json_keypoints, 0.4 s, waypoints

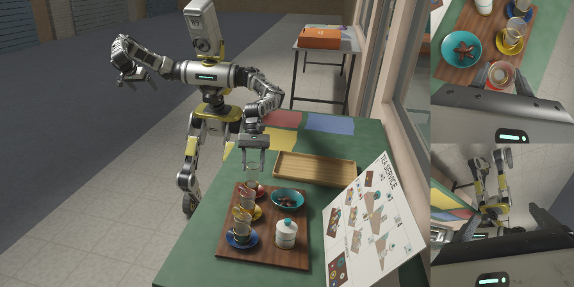R 369 -217 265, -57 17 -81, -10 -98 -14, 110. L 705 378 131, 56 14 -81, 23 -97 0, 51. Base. Camera 1734 560 755, -85 -27 -45, -30 95 0
{"right": {"points": [437.2, -237.6, 361.8, 375.6, -152.8, 274.4, 363.0, -280.9, 255.8]}, "left": {"points": [637.5, 361.8, 228.3, 713.4, 343.7, 130.5, 697.0, 412.8, 130.8]}, "base": [0.0, 0.0, 0.000]}

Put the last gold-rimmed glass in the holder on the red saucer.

{"right": {"points": [437.2, -237.6, 361.9, 375.6, -152.8, 274.4, 362.9, -280.9, 255.9]}, "left": {"points": [637.0, 361.1, 218.8, 712.6, 344.3, 121.0, 696.9, 410.9, 121.3]}, "base": [0.2, 0.0, 0.000]}
